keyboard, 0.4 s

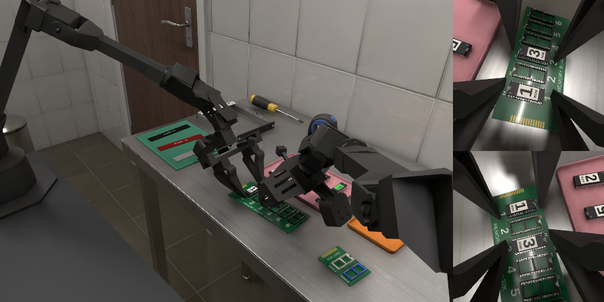R 88 449 585, -36 83 43, 74 -2 67, 47. L 48 458 624, 42 79 -45, -73 0 -69, 51. Camera 473, 0 51 86, 100 0 0

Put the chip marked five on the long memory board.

R> d4 r17 w8 i1 j2
